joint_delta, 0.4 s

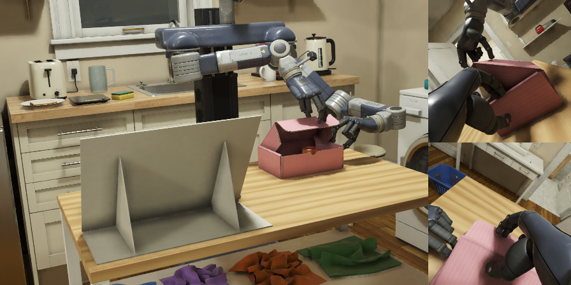R joints 14 94 -85 82 62 -73 76, 572 44 173, 0 21 -98, 100 0 1, 57, tips 15 11 124, 24 83 125, 6 83 125, -10 40 66, -21 39 60. L joints 34 54 -47 42 119 -95 -95, 553 143 69, 1 -72 -69, 0 69 -72, 34, tips 15 -23 124, 24 -71 125, 6 -73 125, -10 -40 66, -21 -39 59. Torso joints 484. Base. Camera 1950 -869 494, -90 37 -23, 39 92 -5

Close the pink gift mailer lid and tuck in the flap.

R447478516320633475360499t500500500i500500500m500499501r500500500l500499500 L500500498501497502503496t500500500i500502500m500506499r500500500l500500500 T498 B500500500
